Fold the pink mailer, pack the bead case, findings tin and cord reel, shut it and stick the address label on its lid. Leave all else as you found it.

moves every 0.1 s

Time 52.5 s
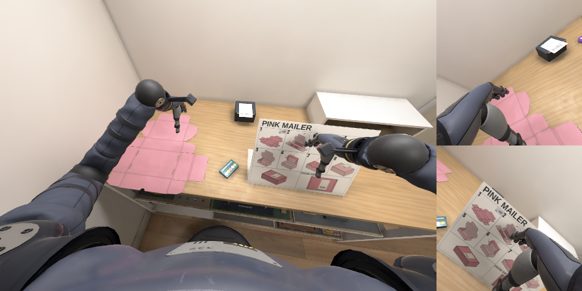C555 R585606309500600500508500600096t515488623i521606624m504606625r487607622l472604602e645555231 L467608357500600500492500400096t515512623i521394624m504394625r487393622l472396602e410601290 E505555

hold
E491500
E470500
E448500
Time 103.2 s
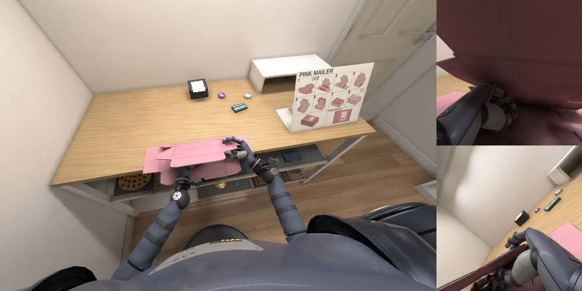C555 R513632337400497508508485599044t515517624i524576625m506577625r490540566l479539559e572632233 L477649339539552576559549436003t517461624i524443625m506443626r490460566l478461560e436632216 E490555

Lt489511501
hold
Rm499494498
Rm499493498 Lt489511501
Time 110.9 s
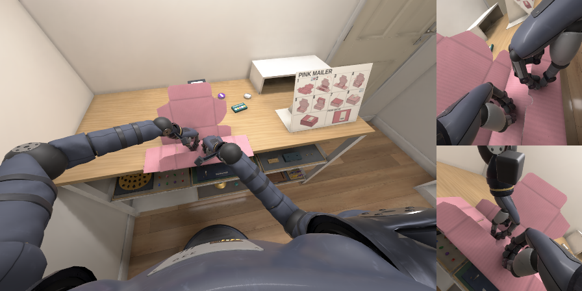C554 R493642340482597513460480590000t515537625i523551623m505548620r490540566l479539559e569631265 L474649353501600490435493424006t515464624i523443625m506443625r490460566l478461560e402575290 E490555

Ri501506503m501517508
Ri501508503m501519509 Lm501487506
Ri502509504m502521510 Li503490503
Ri502510504m502522510
R504509504501501502500i502511504m502524510
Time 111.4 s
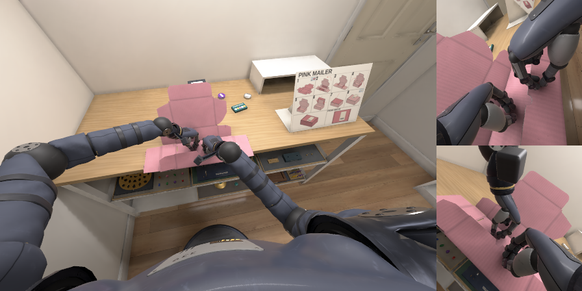C554 R493642340483598513460481590000t515537625i523552624m506549621r490540566l479539559e569630267 L474649353501600490435493424006t515463624i524443626m506443625r490460566l478461560e402575290 E490555

R506500494504502508500i502512504m502525510 Lm501487506
R507494487507503512500i502511503m502525509
R506493485509503514500i500503500m502522506 Lm501485507
R505498482510505513500i499495498m501512502
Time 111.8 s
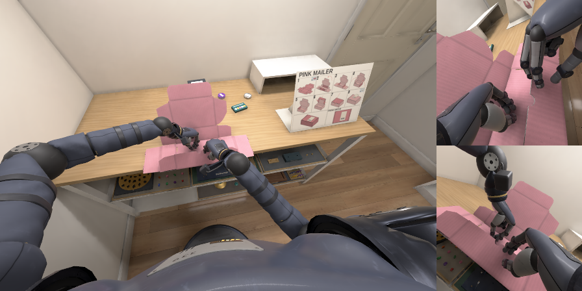C554 R495638333469592523467466588015t515537625i525564628m508571630r490540566l479539559e575632252 L474649352501599490435493424004t515463624i523445625m506445624r490460566l478461560e402574289 E490555

R505502480509507512500i499494498m500503500e508499446
R506505474508508511500i499495499m499497499e508495445 Lm501483507
R507506466507508509500i500498499m499493498e507490441 Li503487502
R506505470504506505500m499490498e505489453
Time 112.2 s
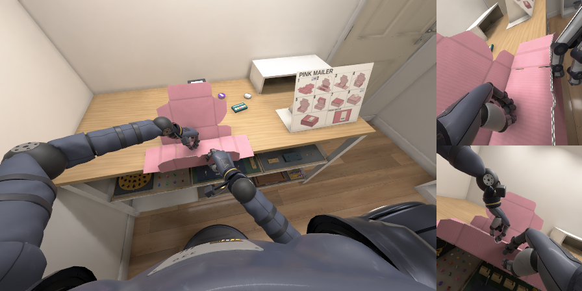C554 R497638321458582539483451585012t515537625i524557626m507571630r490540566l479539559e579630229 L474649352501599490435493424004t515464624i524444625m506445625r490460566l478461560e402574289 E490555

R502504486m499489497 Lm500482507
Rm499490497
Rm500493497
Li502491503
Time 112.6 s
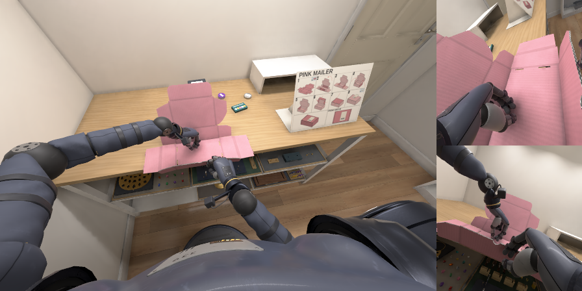C554 R498638317458581541486449585006t515537625i524557625m506559626r490540566l479539559e579628223 L475649352501599490435493424005t515464624i524442625m506445624r490460566l478461560e402574288 E490555

R500502502500500500500 Lm501481508
hold
Lm501480507e502512497
Li502492502e502523492
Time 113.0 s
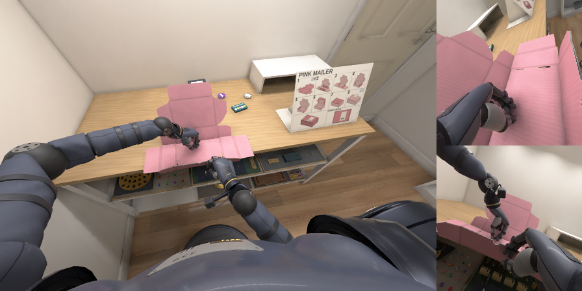C554 R498638317458581541486449585005t515537625i524557625m507557625r490540566l479539559e579628223 L474649352501599490435493424005t515464624i524442626m506444625r490460566l478461560e402575288 E490555

Lm502480507e503531488
Le505534486
Lm502479507e507535486
Li501493502e509534486
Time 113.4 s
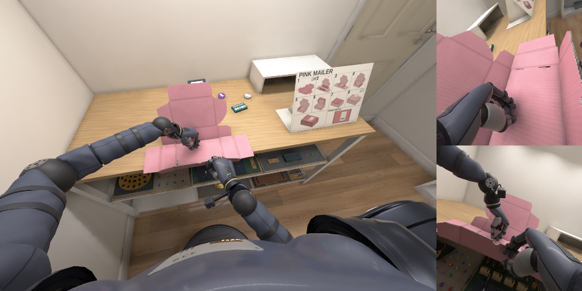C554 R498638317458581541486449585005t515537625i524557625m507557625r490540566l479539559e579628223 L474649352502599490435493424005t515464624i524442626m506444625r490460566l478461560e403586283 E490555

R500501503 Le511533485
Le514533485
Li501494502m502478507e516532485
Le518531486
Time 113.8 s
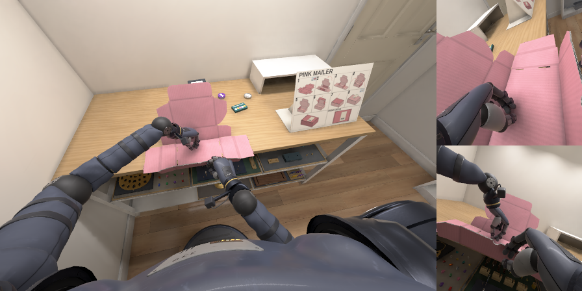C554 R498638317458581541486449585005t515537625i524557625m507557625r490540566l479539559e579628223 L474649352502599490435493424006t515463624i524442626m506444625r490460566l478461560e408598278 E490555

Li501494501e520530486
Li501494501e522529486
Li500495501e525528486
Lm501478507e524524487
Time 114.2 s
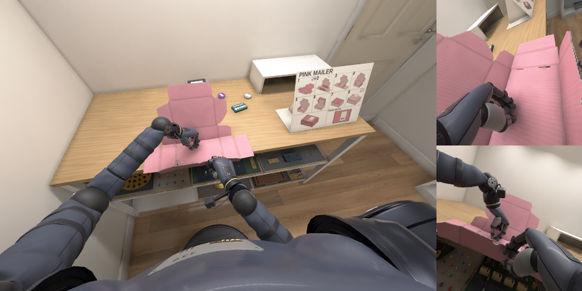C554 R498638317458581541486449585005t515537625i524557625m507557625r490540566l479539559e579628223 L474649352502599490435494424006t515463624i524442626m506444625r490460566l478461560e416609273 E490555

hold
Li500496501m502477507
hold
hold
R501497502500499497500t500493500i500506500m500506500 Li500497501
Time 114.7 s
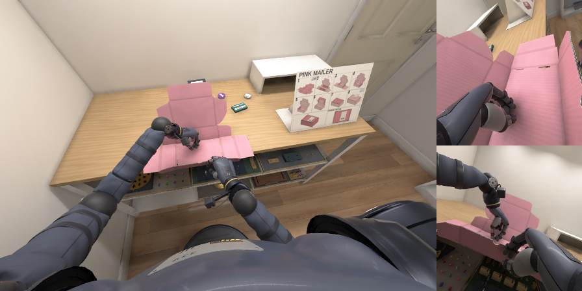C554 R498638317458581541486449585005t515537625i524557625m507557625r490540566l479539559e579628223 L475649352502599490435494424006t515463624i524441626m506444625r490460566l478461560e419612272 E490555

R503492501500499493500t500485500i500515500m500515500
R504491503500499491500t500477500i500522500m500521500 Li500498501
R504492505500499491500t500476500i500524500m500523500 Lm503477507
R503494506499498491500 Lm503476507
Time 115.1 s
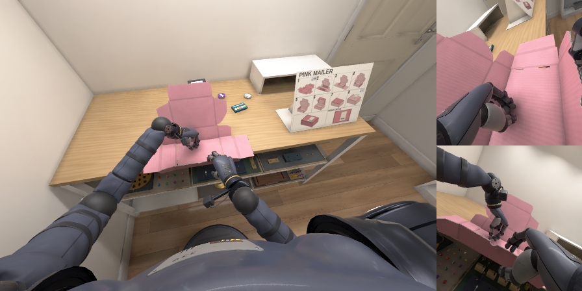C554 R500635317467585541479451584046t515516625i524578625m507578625r490540566l479539559e580629227 L475649352502599490435494424006t515463624i524442626m506444625r490460566l478461560e419612272 E490555

R503495508499497491500 Li500499500
R503497511499497491500
R502498512498498492500
R502498512497498492500
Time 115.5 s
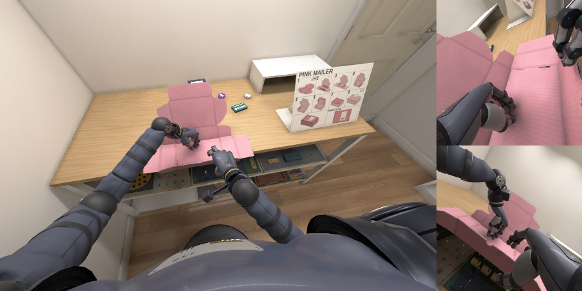C554 R502633320477589539470455584063t515508625i524586625m507586625r490540566l479539559e580630236 L474649352502599490435493424006t515463624i524442626m506444625r490460566l478461560e419612272 E490555

R502498513498497491500
R502499513498497491500 Li500500501
R502500513498498492500
R501499513498498492500
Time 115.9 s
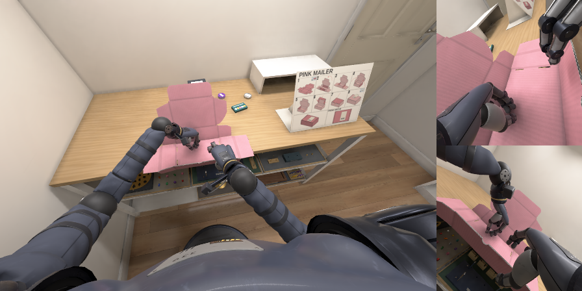C554 R503632325487592536461462584063t515507625i524586625m507586625r490540566l479539559e578631246 L475649352502599490435494424006t515463624i524442626m507443625r490460566l478461560e419612272 E490555

R501501514498498492500 Li501500500m502476507
R500515515498498495500 Li500500499
R498529516
R498536516e506499500 Lm501476508
